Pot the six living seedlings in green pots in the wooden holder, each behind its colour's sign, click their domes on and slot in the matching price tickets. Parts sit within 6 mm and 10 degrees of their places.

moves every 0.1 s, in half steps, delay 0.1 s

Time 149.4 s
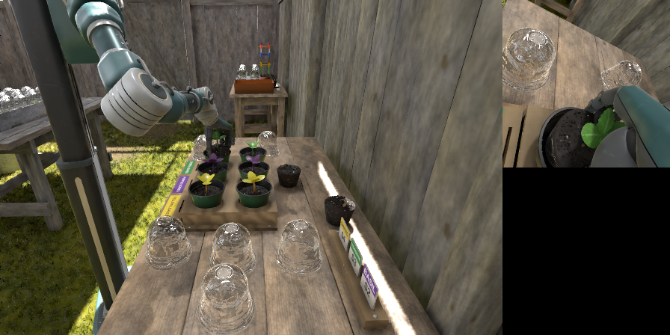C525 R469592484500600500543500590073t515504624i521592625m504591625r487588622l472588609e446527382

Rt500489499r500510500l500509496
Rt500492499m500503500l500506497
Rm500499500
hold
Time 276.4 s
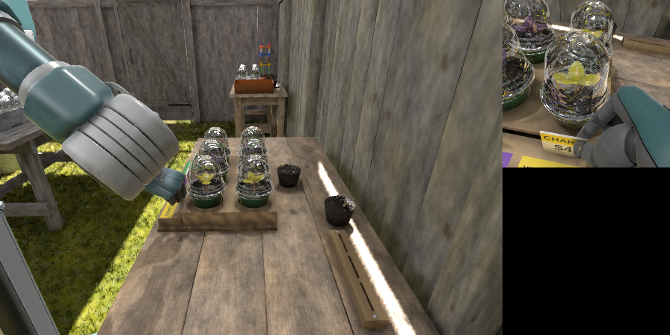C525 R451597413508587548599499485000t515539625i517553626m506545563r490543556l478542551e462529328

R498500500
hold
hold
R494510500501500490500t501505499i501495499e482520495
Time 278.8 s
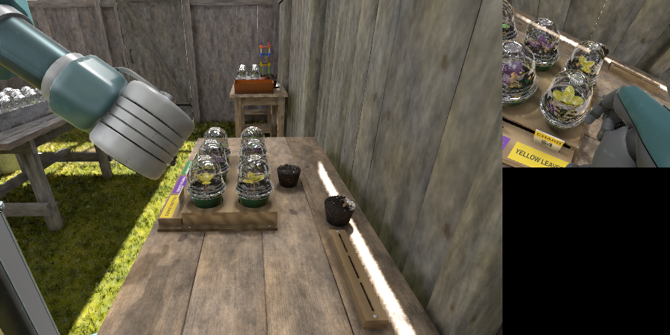C525 R442571410506597524600495495036t515512625i515581625m507544574r490540566l478539559e465527335

R474478493490498503500e568386602
R477476491488498501500e551394597
R471474488486498503500e531408590
R463470484484496505500e517418587
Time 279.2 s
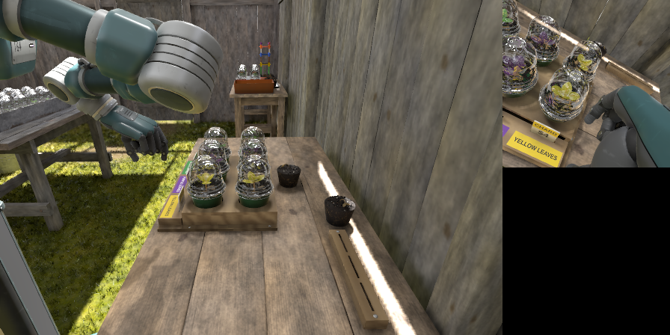C525 R437565408505598517600496497036t515512625i515582625m507544574r490540566l478539559e475510352

R469476488486498503500e508438570
hold
hold
hold
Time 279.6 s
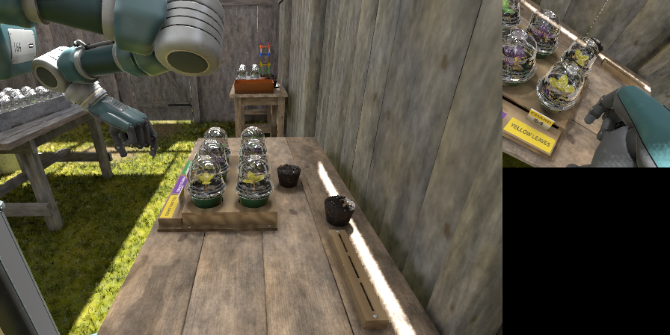C525 R433562406503599510600497499036t515512625i515582625m507544574r490540566l478539559e477499366

R498500500
hold
hold
hold
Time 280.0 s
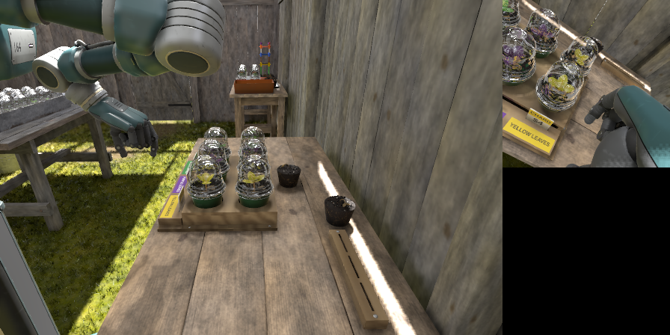C525 R433562406503599510600497499036t515512625i515582625m507544574r490540566l478539559e477499365

hold
hold
hold
hold
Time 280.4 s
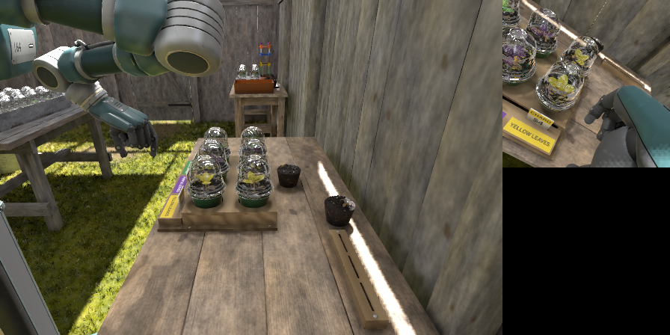C525 R433562406503599510600497499036t515512625i515582625m507544574r490540566l478539559e477499365

hold
hold
hold
hold
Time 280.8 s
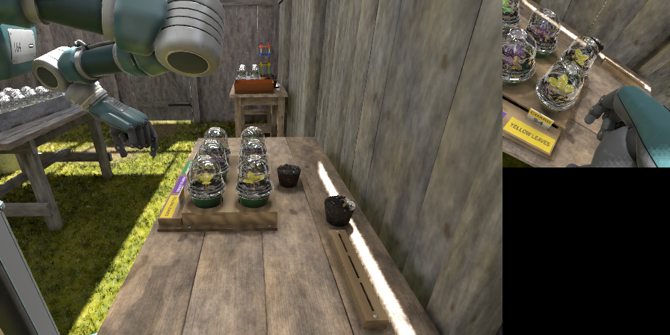C525 R433562406503599510600497499036t515512625i515582625m507544574r490540566l478539559e477499365

done
